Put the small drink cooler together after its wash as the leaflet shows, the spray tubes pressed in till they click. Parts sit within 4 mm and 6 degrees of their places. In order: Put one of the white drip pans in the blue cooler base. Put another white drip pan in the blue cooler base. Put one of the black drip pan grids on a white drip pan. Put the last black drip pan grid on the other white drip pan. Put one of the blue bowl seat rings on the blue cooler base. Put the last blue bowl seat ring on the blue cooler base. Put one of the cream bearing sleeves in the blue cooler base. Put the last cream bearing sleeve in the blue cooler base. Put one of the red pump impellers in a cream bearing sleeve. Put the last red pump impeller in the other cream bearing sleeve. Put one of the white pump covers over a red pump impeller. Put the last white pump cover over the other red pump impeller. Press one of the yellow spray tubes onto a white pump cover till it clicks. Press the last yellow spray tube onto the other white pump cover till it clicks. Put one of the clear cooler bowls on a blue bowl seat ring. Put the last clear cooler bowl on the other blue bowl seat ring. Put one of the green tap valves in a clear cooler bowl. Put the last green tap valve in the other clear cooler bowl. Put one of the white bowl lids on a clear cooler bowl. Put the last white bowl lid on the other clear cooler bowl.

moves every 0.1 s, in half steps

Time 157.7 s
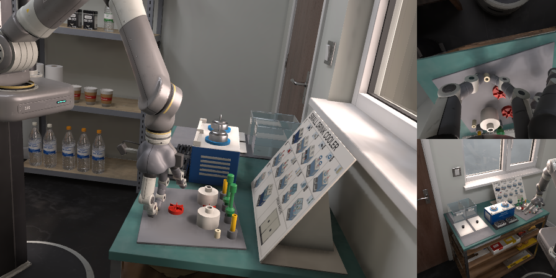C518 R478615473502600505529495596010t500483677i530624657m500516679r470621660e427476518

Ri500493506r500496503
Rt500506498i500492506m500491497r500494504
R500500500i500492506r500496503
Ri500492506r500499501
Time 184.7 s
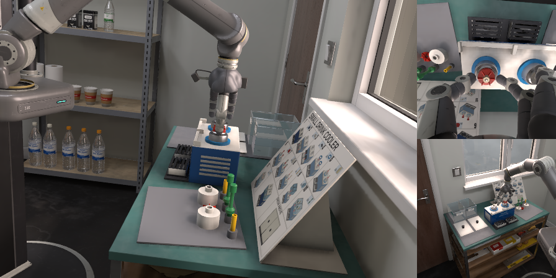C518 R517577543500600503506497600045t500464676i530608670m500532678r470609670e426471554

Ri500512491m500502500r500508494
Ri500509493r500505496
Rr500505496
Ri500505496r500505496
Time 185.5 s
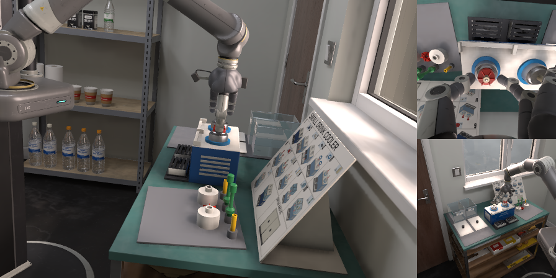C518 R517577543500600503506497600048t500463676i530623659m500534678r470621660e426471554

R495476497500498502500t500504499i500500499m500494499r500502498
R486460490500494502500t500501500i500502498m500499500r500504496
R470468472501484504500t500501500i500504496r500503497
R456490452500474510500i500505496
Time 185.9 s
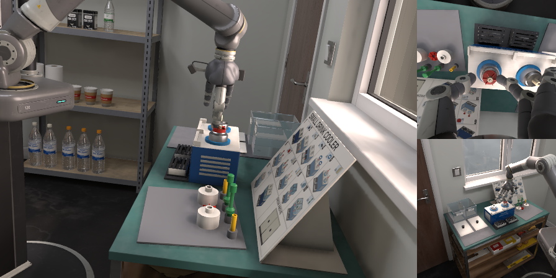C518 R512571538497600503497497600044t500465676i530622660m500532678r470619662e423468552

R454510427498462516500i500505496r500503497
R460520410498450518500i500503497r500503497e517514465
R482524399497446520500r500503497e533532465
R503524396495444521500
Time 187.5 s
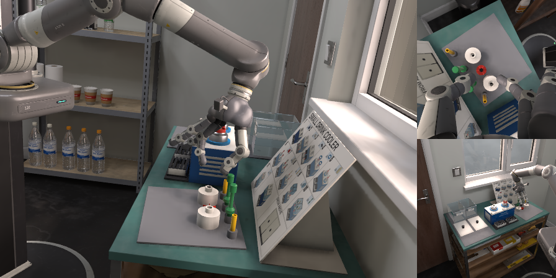C518 R513588486476593472417495556044t500465676i530622659m500533678r470622660e436492512

R500522484497490503500r500505496e494528457
R500522484497490503500e492542440
R502536484498492501500r500502498e494550441
R501570488498496500500e503552462
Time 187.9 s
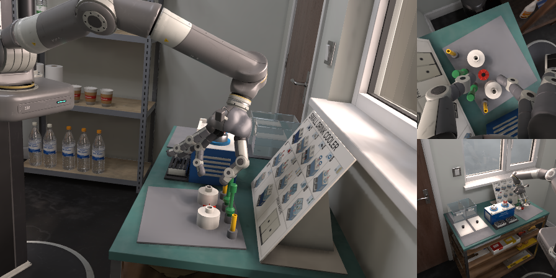C518 R513595482476592469414495551044t500465676i530622659m500533678r470625657e435501500

R501586496e511548482
R500572502e510536492
R500542500e507522498
R498520500e503512497
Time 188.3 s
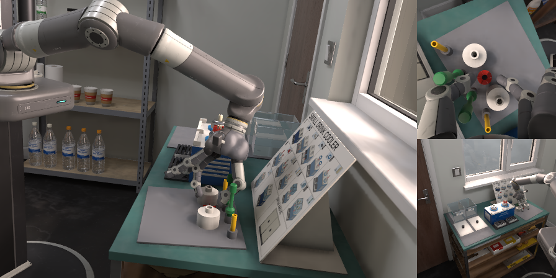C518 R514608482476592469414495550044t500465676i530622659m500533678r470625657e438510498

hold
R500500500
hold
R500500500
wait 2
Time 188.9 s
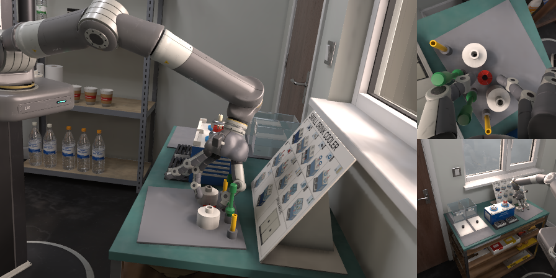C518 R514609482476592469414495550044t500465676i530622659m500533678r470625657e438510497

R502512500
R504524501500502500500
R502530500
R500526502
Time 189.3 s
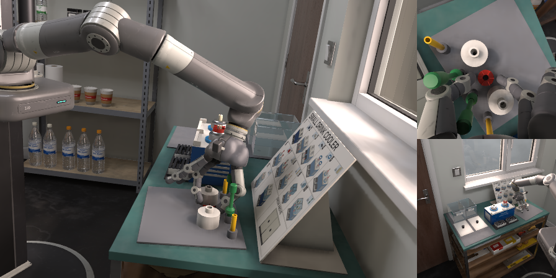C518 R514613483476592469414495551044t500465676i530622659m500533678r470625657e439513498

R500514500
R500504500
hold
Rt500503500i500503497m500496500
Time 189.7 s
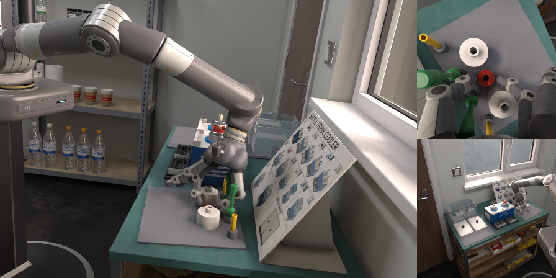C518 R514615483476592469414495551044t500466675i530622659m500533678r470625657e439514498

Rt500504500m500495500
Rt500504500m500495500
Rt500504500i500503497m500495500
Rt500504500m500499500
Rt500502500i500502498m500496499r500498501
Rt500503499i500499501m500494498r500493506
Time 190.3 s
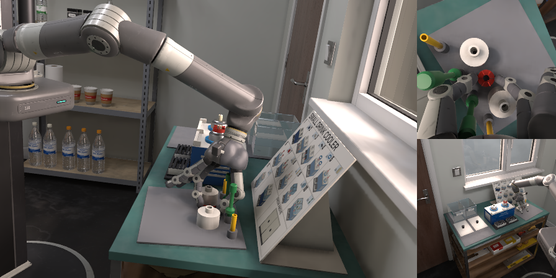C518 R514615482477592469414496551036t500469676i530621660m500528678r470625657e439514498

Ri500497502r500493506
Rt500504499i500496503m500493498r500492506
Ri500496503r500492506
Ri500493505m500494499r500492506
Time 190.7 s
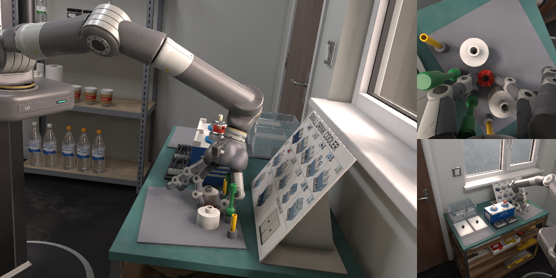C518 R514615482477592469414496551035t500469676i530616664m500527678r470615665e439514498

R498500501r500492505
R498478500
R498454500i500496502m500495499r500496502
R500440500t500503500i500498501m500496499r500501500
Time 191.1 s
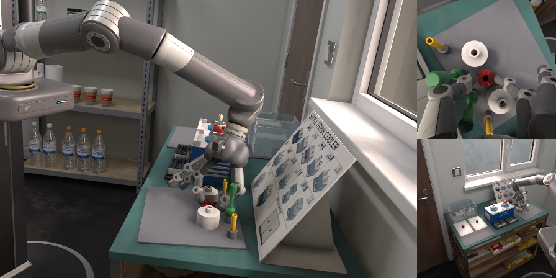C518 R514612483476592469414495551035t500469676i530611668m500527678r470607670e438511498

R500442500r500502499
R500442500r500502499e491474502
R500442500t500503499i500501499r500502499
R500438502e489476501
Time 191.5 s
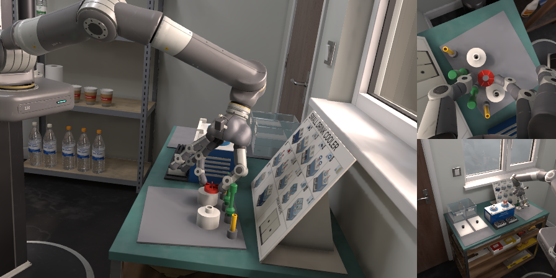C518 R514597483476592469414495551035t500469676i530609669m500527678r470609669e436504499

R501450504499500498500e493482496
Re495494495
R500498500
hold
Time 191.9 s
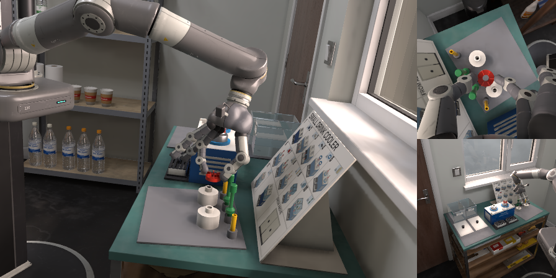C518 R514591483477592468414496551035t500469676i530609668m500527678r470610668e434502498

hold
hold
hold
R501484506500502500500
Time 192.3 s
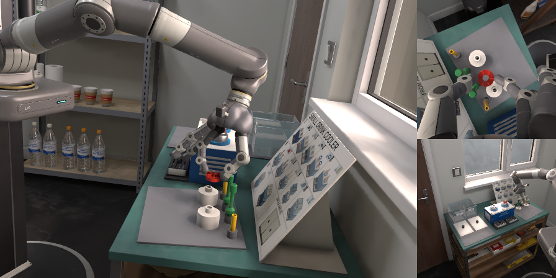C518 R514591483477592468414496551035t500469676i530609668m500527678r470610668e435502498

R500480508
hold
R500500500
hold
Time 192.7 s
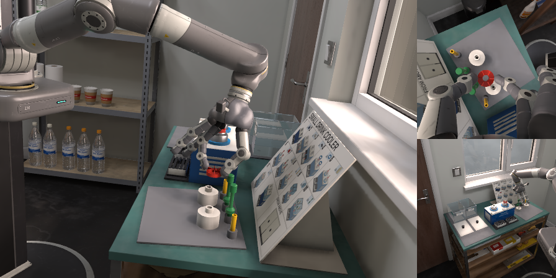C518 R514588484477592469414496552035t500469676i530609668m500527678r470610668e434500499

hold
R495482530500516500500
R490462559500534500500
R489444586500544500500
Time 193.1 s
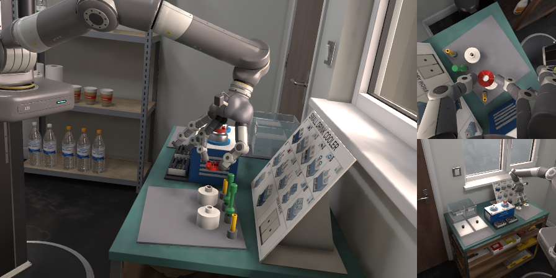C518 R513584491473592472422496562035t500469676i530609668m500527678r470610668e435498502

R492440601500550502500
R495446612500554502500
R502456618502554500500e523504547
R508462619502554500500t500504499m500495498e527514550
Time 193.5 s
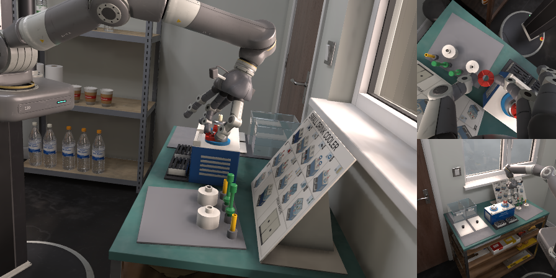C518 R512572515465592485452496588035t500469676i530610668m500527678r470610668e439496513

R514468619501554502500i500498501m500494498r500499500e529522559
R517474622501552502500i500497502r500498501e529526559
R519482622502552500500m500494499r500497501
R519490622502554500500i500498502r500497502
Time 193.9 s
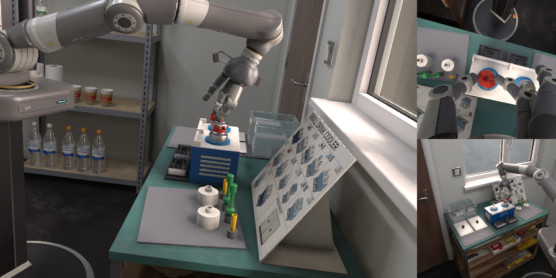C518 R516566543461592501492496600035t500469676i530607670m500527678r470608669e445501526

R520496620500554500500
R516502617500552500500
R513506606502550499500
R509516574502536499500e503512495
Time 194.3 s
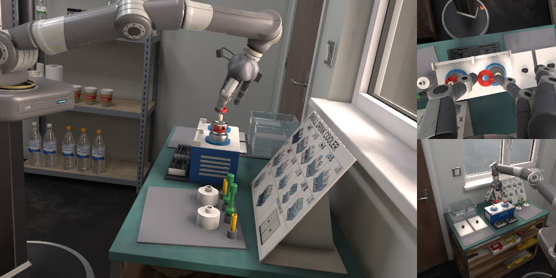C518 R519566569464592516532497595035t500469676i530606671m500527678r470606671e448505535

R505526540502520499500
R504522517502510499500
R501510506
R500502502m500495499
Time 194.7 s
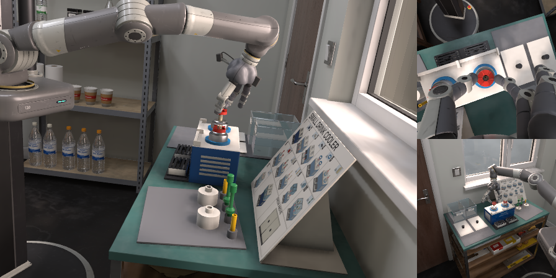C518 R520570575466592520541496591035t500469676i530606671m500527678r470606671e449507533

Ri500501499m500496499r500502499
Rt500503499i500503498r500503498
hold
Ri500503498r500502498
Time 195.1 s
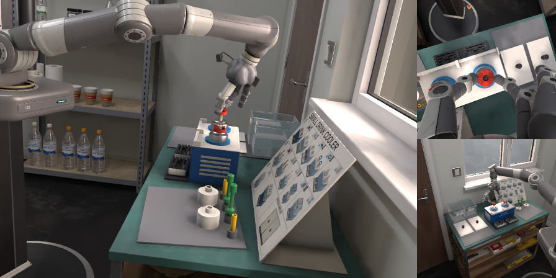C518 R520570575466592520541495591035t500469676i530608669m500527678r470608669e449507533

hold
hold
hold
hold
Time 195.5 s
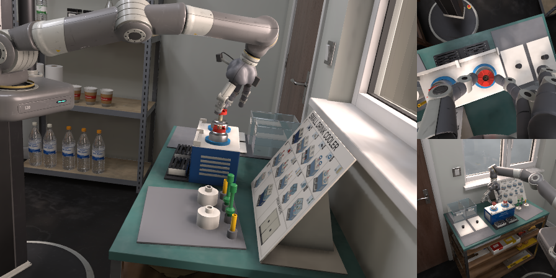C518 R520570575466592520541495591035t500469676i530610668m500527678r470609668e449507533

R500502498502500500500
R500504498
R500506498
R500506500
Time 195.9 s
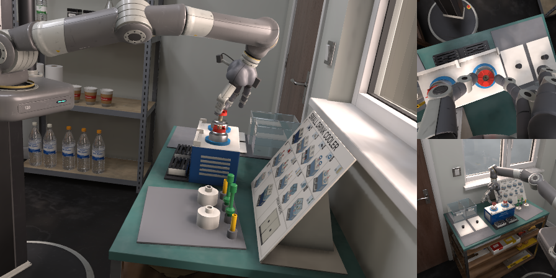C518 R520571575466592521541495591035t500469676i530610668m500527678r470609668e449508533

R498506500
R498506500
R500506498
R500508500
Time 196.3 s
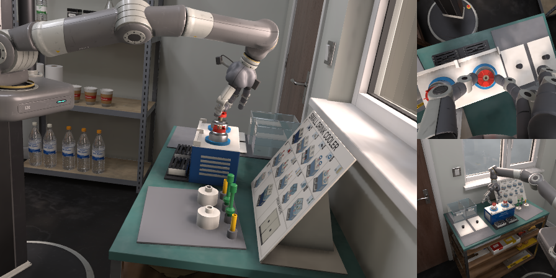C518 R520573575466592521541495591035t500469676i530610668m500527678r470609668e449508532

hold
hold
hold
R500500498
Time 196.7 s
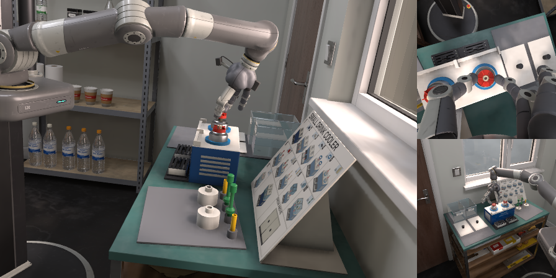C518 R520573575466592521541495591035t500469676i530610668m500527678r470609668e449508532

R500502498
R500508500
R500514502
R500514500
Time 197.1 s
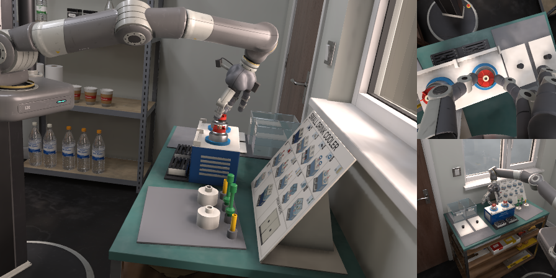C518 R520575575466592521541495591035t500469676i530610668m500527678r470609668e449509532

R500510498
hold
Rt500502500m500496499r500501500
Rt500501500m500499500r500501500
Rt500499500m500501500r500499500
Rt500498500m500502500
Rt500496500m500503500
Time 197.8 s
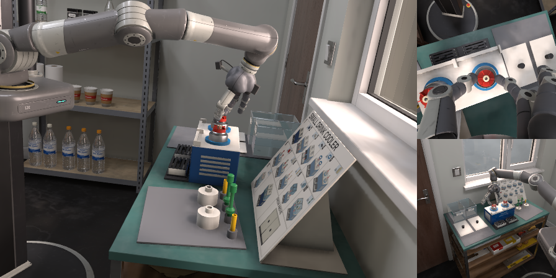C518 R520576575466592521541495591038t500468676i530610668m500529679r470609668e449510531

Rt500495500m500504500
Rt500497500i500507495m500505500r500507496
Ri500511492r500512492
Ri500511492r500512492
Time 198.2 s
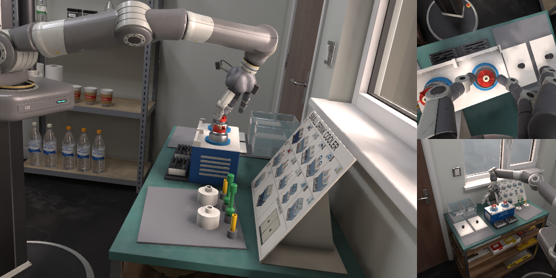C518 R520576575466592521541495591046t500464676i530616664m500534679r470615664e449510531

Ri500508494r500508494
Ri500504496r500504496
Ri500502498
Ri500503498r500504496
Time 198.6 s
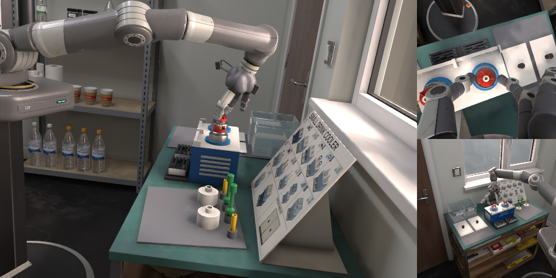C518 R520576575466592521541495591047t500464676i530622660m500534679r470621660e449510531

Ri500505496r500503497
Ri500502498r500503497
R499498496500502498500t500496500i500501499m500503499r500503497
R496478476499516498500t500489500m500510499r500503497
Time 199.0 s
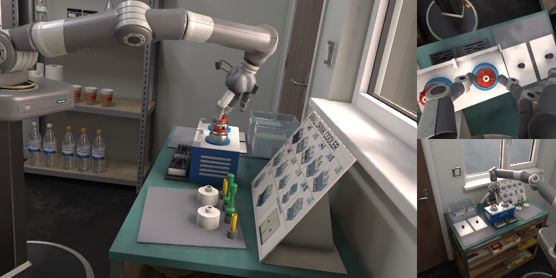C518 R520576575466592521542495591048t500463676i530625657m500535678r470618662e449509530

R494458451497530495500t500490500r500506494
R490460423496544493500
R488478408496554493500
R485492402495558495500e436462392
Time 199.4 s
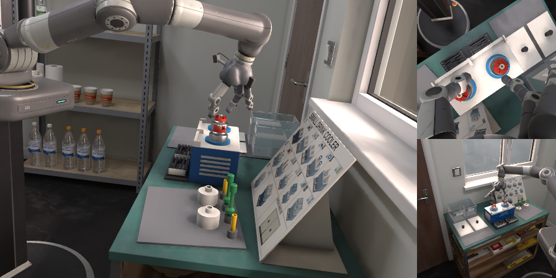C518 R518570560478594526568495573067t500454676i530625657m500544678r470619662e439498511

R483500403493560494500e431466403
R483504403491560494500e431464419
R481508403491560496500e434466434
R483518403490560498500e439472448
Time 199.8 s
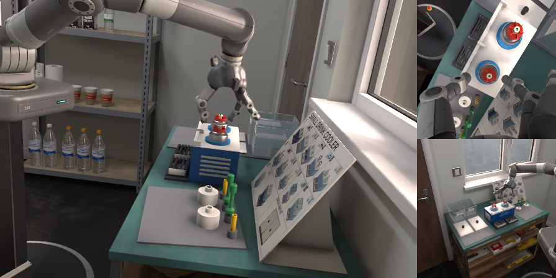C518 R515571538495596526593495535067t500454676i530625657m500544678r470619662e424490493

R483528403490560500500e446476458
R485534404489560501500e454480468
R485534404489562501500e461484476
R487536404489560501500
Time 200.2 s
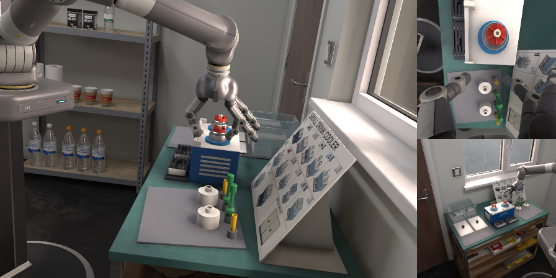C518 R512578516506598518599496489067t500454676i530625657m500544678r470619662e414486485

R491536403489560503500
R495536404491560504500
R495538404490560506500
R497540403490560508500e510516494
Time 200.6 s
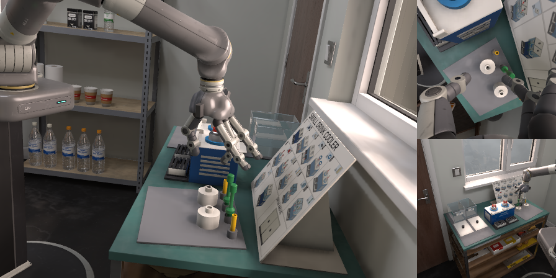C518 R510586494508599507584497445067t500454676i530625657m500544678r470619662e411485484

R505544404492558506500
R509556405492558506500
R512562410492554508500
R510552434494542507500
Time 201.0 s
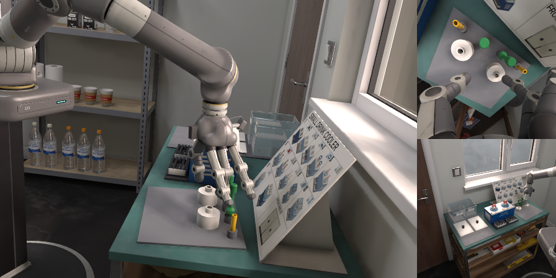C518 R511598473503600499552498415067t500454676i530625657m500544678r470619662e417494482

R509536457497528503500
R503518478498514501500
R502508492
hold
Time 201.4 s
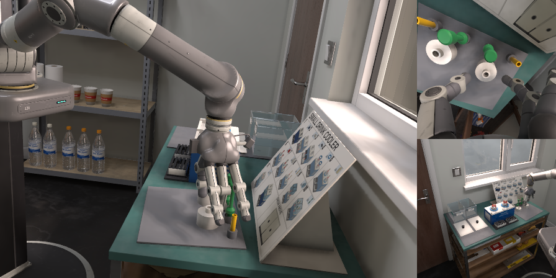C518 R512603466501600498540498408067t500454676i530625657m500544678r470619662e421499482

hold
hold
hold
hold
R500518500
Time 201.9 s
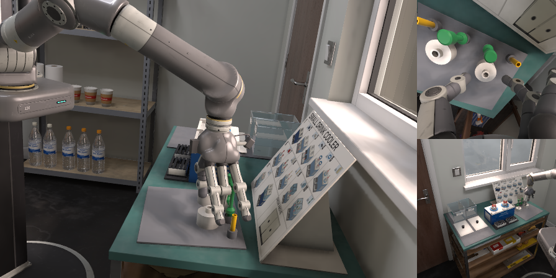C518 R513603466501600498540497408067t500454676i530625657m500544678r470619662e421499482

R500536502
R500544502e505526489
R500538500
R500522498
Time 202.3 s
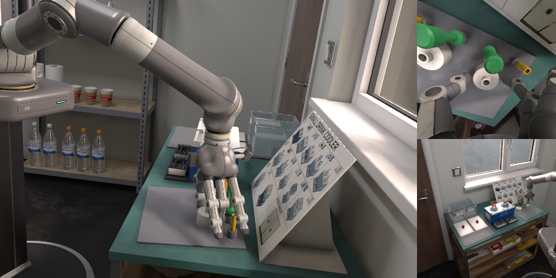C518 R512612467501600498540498408067t500454676i530625657m500544678r470619662e422503481

hold
R500500502
Rt500504500m500496500
Rt500512500m500488500
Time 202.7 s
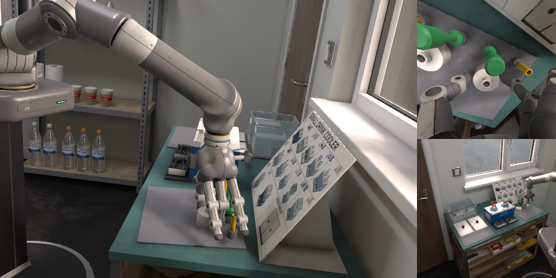C518 R512612467501600498540497408064t500455676i530625657m500542678r470619662e422504480

Rt500503500i500499501m500496500r500505496
Rt500502500i500500501m500499500r500506495
Rt500501500m500499500
Rt500505499i500498502m500493499r500501499
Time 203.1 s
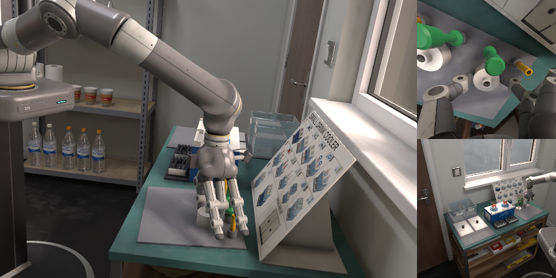C518 R512612467501600498540497408055t500460676i530624658m500538678r470624658e422504480

Rt500507499i500493506m500490499r500494505
Rt500501500i500501499m500499500r500501499
Rt500503499i500501499m500496499r500501499
Rt500506499i500497502m500492498r500496503
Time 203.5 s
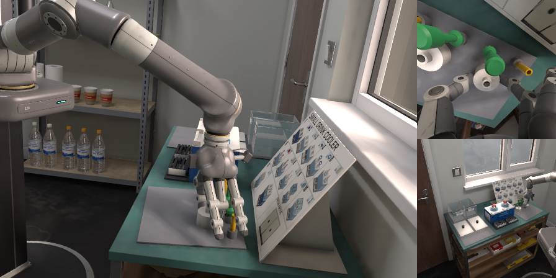C518 R512612467501600498540497408052t500461676i530622659m500536678r470622659e422504480

Ri500492506r500492506
Rt500506499i500492506m500491499r500492506
Rt500506499i500492506r500492506
Ri500492505r500492505
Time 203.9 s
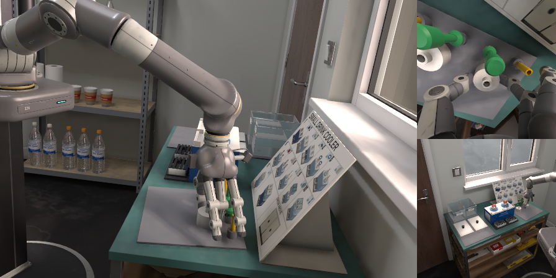C518 R512612467501600498540497408051t500461676i530612667m500536678r470612667e422504480

Ri500492505r500492505
R500496500i500492505r500492505
R500476500i500492505r500492505
R500454500i500492505r500492505
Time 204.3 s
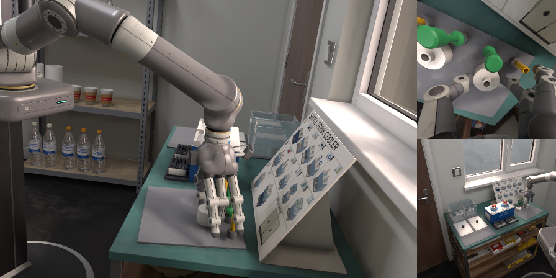C518 R513609467501600498540497408051t500461676i530602673m500536678r470602673e422503481

R499440504
R500434510
R504428536
R505422565e491452527
